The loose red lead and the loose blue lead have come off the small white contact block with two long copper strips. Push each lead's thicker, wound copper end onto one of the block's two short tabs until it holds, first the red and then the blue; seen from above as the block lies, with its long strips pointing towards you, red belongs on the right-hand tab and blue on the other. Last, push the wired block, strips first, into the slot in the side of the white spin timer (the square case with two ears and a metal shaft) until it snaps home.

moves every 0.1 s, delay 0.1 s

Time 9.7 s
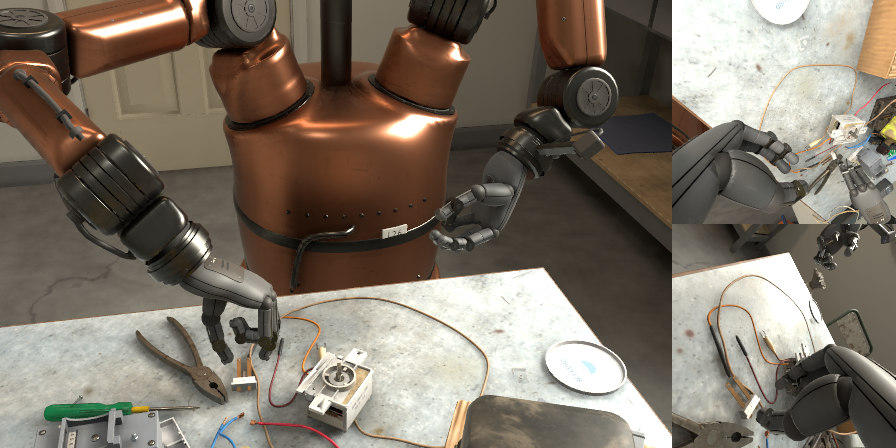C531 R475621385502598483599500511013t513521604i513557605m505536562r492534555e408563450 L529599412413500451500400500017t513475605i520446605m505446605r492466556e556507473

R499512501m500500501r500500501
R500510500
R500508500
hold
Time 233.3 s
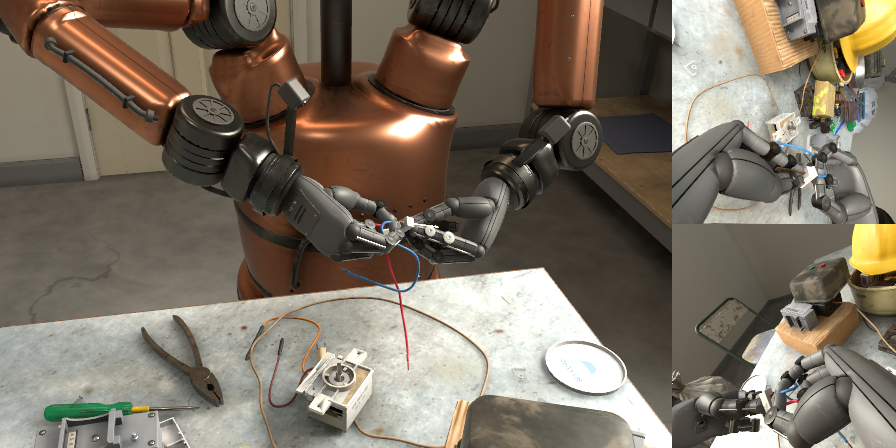C531 R514593400589533532524526407000t515532590i517543591m506538553r492536546e410543452 L520594403405484474498420559000t513466604i519459605m504457605r492464547e562515467

hold
hold
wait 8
L501500501
hold
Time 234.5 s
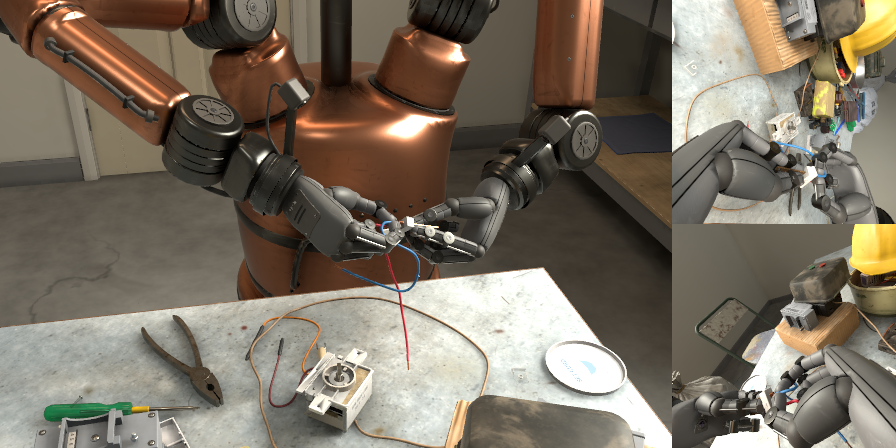C531 R514593400589533532524526407000t515532590i517543591m506538553r492536546e410543452 L520594403405484474498420559000t513466604i519459605m504457605r492464547e562515467

L502501501t501489496i500501499
hold
hold
hold
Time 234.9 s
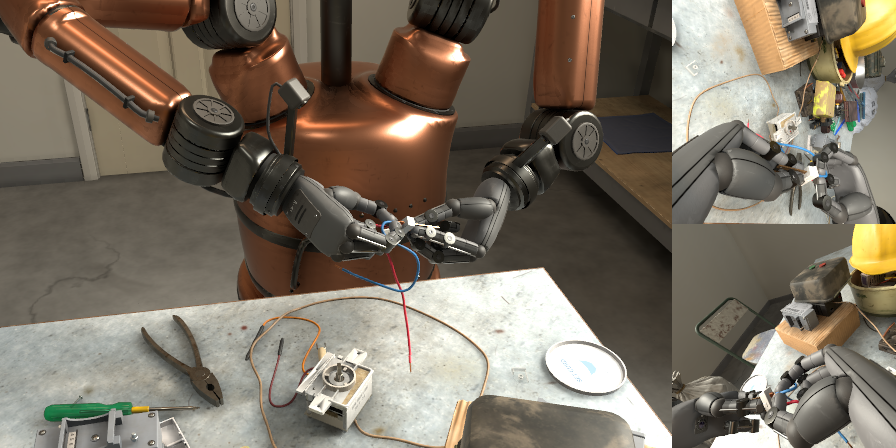C531 R514593400589533532524526407000t514532590i517543591m506538553r492536546e410543452 L521594403405483474498420560000t513465604i520458606m504458604r492464547e562516467

hold
hold
hold
hold
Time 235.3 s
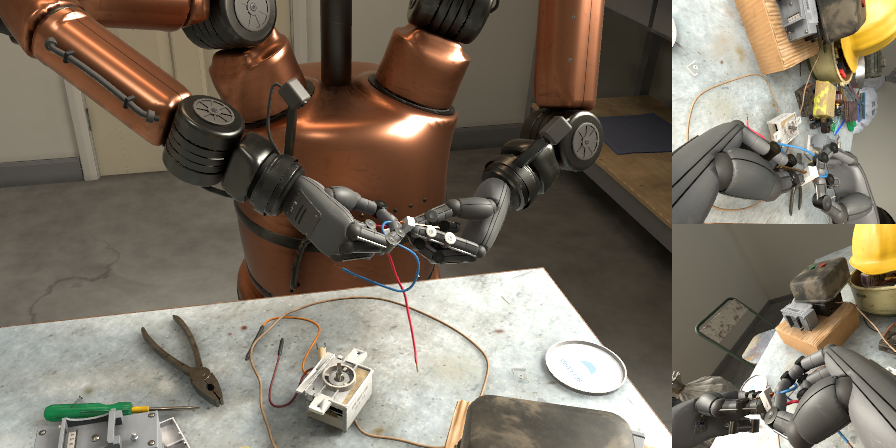C531 R514593400589533532524526407000t514532590i517543591m506538553r492536546e410543452 L521594403405484474498420559000t513465604i520458605m504458604r492464547e562516467

hold
Rt502509495r500501500 L500500500
Rt502507496i501493496m500500501r500500501 L499500500
Rt501501499i500500499m500499505r500499504 L498500500
